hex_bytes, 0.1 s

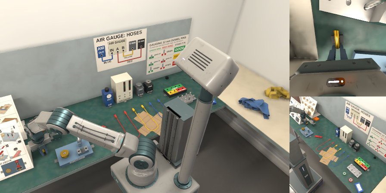R -577 1088 773, 0 100 0, 76 0 65, 13. Base. Camera 1908, 2 63 77, 100 -3 0

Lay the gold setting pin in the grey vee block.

7FE7FF7F3800800800EEB800800800
